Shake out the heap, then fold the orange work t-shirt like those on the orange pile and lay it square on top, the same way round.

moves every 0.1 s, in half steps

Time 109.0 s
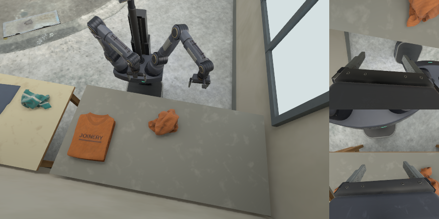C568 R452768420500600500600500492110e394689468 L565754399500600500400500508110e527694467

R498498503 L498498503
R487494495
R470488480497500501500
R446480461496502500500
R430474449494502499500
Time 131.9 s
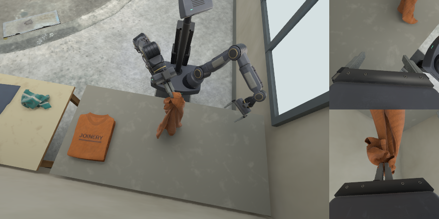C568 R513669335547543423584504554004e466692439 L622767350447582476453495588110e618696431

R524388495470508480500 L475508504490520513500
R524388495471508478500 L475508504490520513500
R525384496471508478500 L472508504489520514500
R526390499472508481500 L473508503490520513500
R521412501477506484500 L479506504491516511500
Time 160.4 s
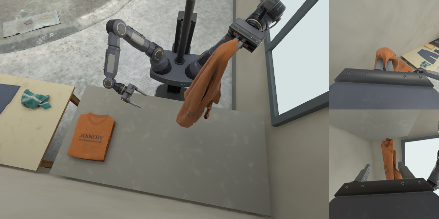C568 R471732357588530464538500592080e433670442 L549607340432525431429500571004e602654426

hold
hold
hold
hold
hold
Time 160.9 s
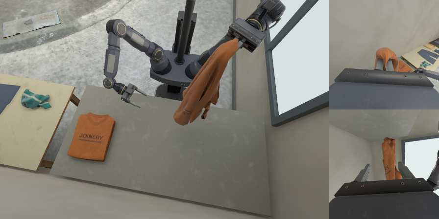C568 R471732357588530464538500592080e433670442 L549607340432525431429500571004e602654426

hold
hold
hold
hold
hold
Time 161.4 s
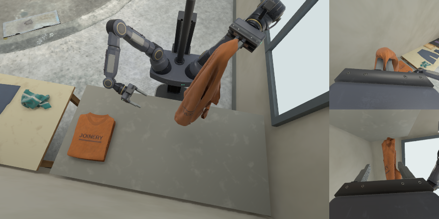C568 R471732357588531464538500592080e433670442 L549607340432525431429500571004e602654426

hold
hold
hold
hold
hold
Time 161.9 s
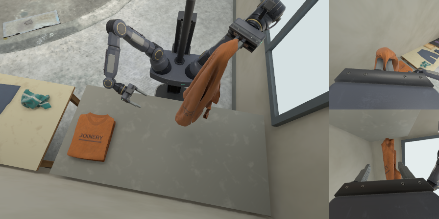C568 R471732357588530464538500592080e433670442 L549607340432525431429500571004e602654426

hold
hold
hold
hold
hold
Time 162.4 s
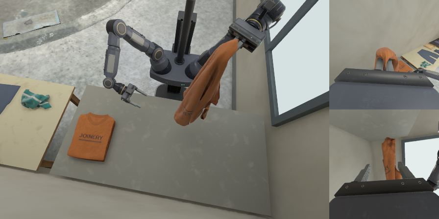C568 R471732357588530464538500592080e433670442 L549607340432525431429500571004e602654426

hold
hold
hold
hold
hold
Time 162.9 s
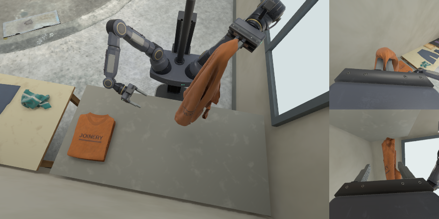C568 R471732357588530464538500592080e433670442 L549607340432525431429500571004e602654426

hold
hold
hold
hold
hold
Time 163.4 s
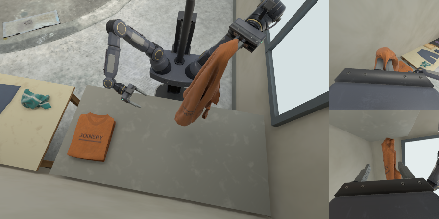C568 R471732357588531464538500592080e433670442 L549607340432525431429500571004e602654426

hold
hold
hold
hold
hold
L532536501
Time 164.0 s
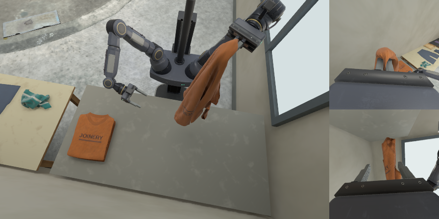C568 R471732357588530464538500592080e433670442 L549607340432525431429500571004e602654426

L562576497
L583596498
L581596497
L577598495
L563582496
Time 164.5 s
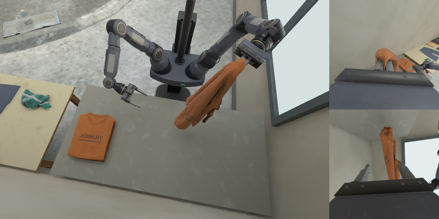C568 R471732357588531464538500592080e433670442 L566629339431524431429500571004e613655446

L538546499
L503500502
L464450506
L438420510
L429410509
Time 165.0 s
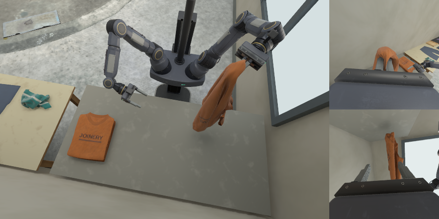C568 R471732357588531464538500592080e433670442 L565627339432525431429500571004e613655444

L429406509
L432408509
L437414509
L461448507
L494486506
